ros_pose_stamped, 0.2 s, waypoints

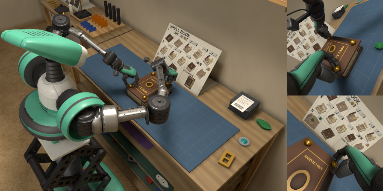R 630 -71 90, -1 -1 -100, 99 14 -1, 18, tips 15 32 124, 24 63 125, 6 66 125, -10 43 56, -22 41 51. L 454 49 92, 0 3 -100, -89 46 1, 19, tips 15 -31 124, 24 -65 125, 6 -64 124, -10 -43 56, -22 -42 51. Base. Camera -193 -859 1081, 46 56 -70, 77 -63 0
right_pose: {position: {x: 0.6302, y: -0.0710, z: 0.0899}, orientation: {x: 0.657, y: 0.754, z: -0.007, w: 0.002}}
right_gripper: {position: 0.0183}
right_thumb: {thumb_x: 0.0152, thumb_y: 0.0315, thumb_z: 0.1239}
right_index: {index_x: 0.0237, index_y: 0.0635, index_z: 0.1247}
right_middle: {middle_x: 0.0061, middle_y: 0.0661, middle_z: 0.1249}
right_ring: {ring_x: -0.0100, ring_y: 0.0433, ring_z: 0.0556}
right_little: {little_x: -0.0217, little_y: 0.0413, little_z: 0.0508}
left_pose: {position: {x: 0.4539, y: 0.0494, z: 0.0923}, orientation: {x: -0.518, y: 0.855, z: 0.011, w: 0.008}}
left_gripper: {position: 0.0188}
left_thumb: {thumb_x: 0.0147, thumb_y: -0.0307, thumb_z: 0.1239}
left_index: {index_x: 0.0242, index_y: -0.0646, index_z: 0.1249}
left_middle: {middle_x: 0.0063, middle_y: -0.0643, middle_z: 0.1242}
left_ring: {ring_x: -0.0104, ring_y: -0.0430, ring_z: 0.0555}
left_little: {little_x: -0.0220, little_y: -0.0418, little_z: 0.0508}
base: {forward: 0.0000, left: 0.0000, turn_left: 0.000}

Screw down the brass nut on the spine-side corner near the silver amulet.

right_pose: {position: {x: 0.6306, y: -0.0714, z: 0.0890}, orientation: {x: 0.786, y: 0.618, z: -0.012, w: 0.006}}
right_gripper: {position: 0.0037}
right_thumb: {thumb_x: 0.0173, thumb_y: 0.0393, thumb_z: 0.1219}
right_index: {index_x: 0.0226, index_y: 0.0591, index_z: 0.1236}
right_middle: {middle_x: 0.0060, middle_y: 0.0595, middle_z: 0.1229}
right_ring: {ring_x: -0.0100, ring_y: 0.0430, ring_z: 0.0558}
right_little: {little_x: -0.0209, little_y: 0.0403, little_z: 0.0524}
left_pose: {position: {x: 0.4542, y: 0.0493, z: 0.0922}, orientation: {x: -0.352, y: 0.936, z: 0.009, w: 0.010}}
left_gripper: {position: 0.0038}
left_thumb: {thumb_x: 0.0151, thumb_y: -0.0399, thumb_z: 0.1214}
left_index: {index_x: 0.0228, index_y: -0.0608, index_z: 0.1242}
left_middle: {middle_x: 0.0063, middle_y: -0.0607, middle_z: 0.1231}
left_ring: {ring_x: -0.0102, ring_y: -0.0426, ring_z: 0.0556}
left_little: {little_x: -0.0216, little_y: -0.0417, little_z: 0.0508}
base: {forward: 0.0000, left: -0.0003, turn_left: -0.001}
